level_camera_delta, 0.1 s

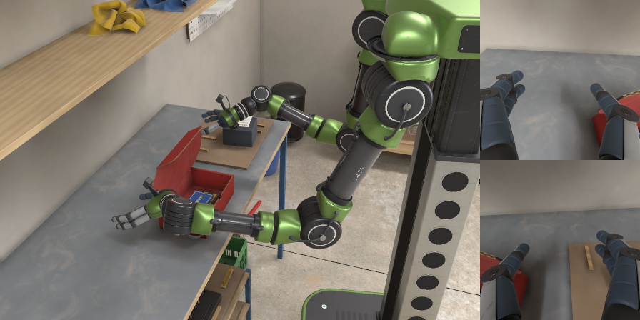R -158 852 1501, -87 43 23, 26 0 97, 104, tips 0 -58 147, 12 63 147, -12 63 147. L -320 852 1046, -83 42 37, 41 0 91, 103, tips 0 57 147, 12 -63 146, -12 -63 147. Base. Camera 1026, -1 55 83, 100 2 0

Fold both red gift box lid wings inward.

R515501483500503500509t500491497i500500500m500500500 L522501505500497500510t500511497i500500500m500500500 B500500500
